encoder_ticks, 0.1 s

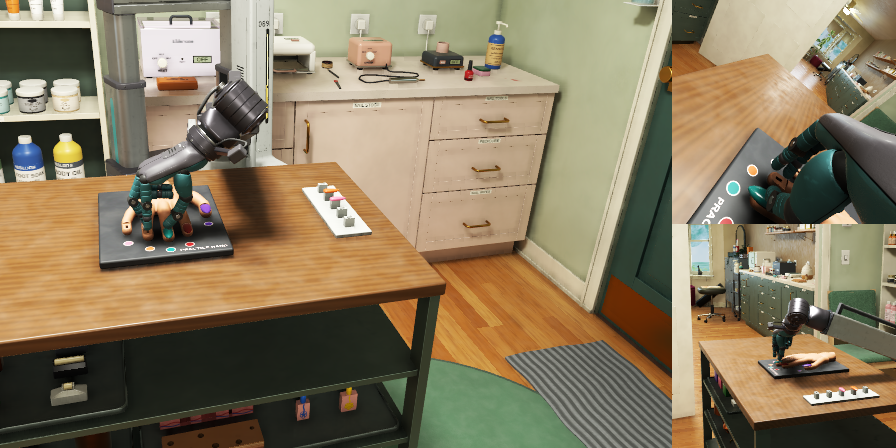R joints 27 111 277 -46 -99 71, 646 -461 55, -3 -16 -99, -34 -93 16, 17, tips 16 32 121, 24 65 123, 6 65 123, -8 31 78, -18 32 70. Torso joints 300. Camera 1547 -851 524, -68 59 -44, 63 78 6
2357,3313,277,1521,924,2852,17,16,32,121,24,65,123,6,65,123,-8,31,78,-18,32,70,300

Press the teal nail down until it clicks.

2357,3305,274,1521,928,2856,20,15,30,122,24,65,123,6,65,123,-8,31,78,-18,32,71,299
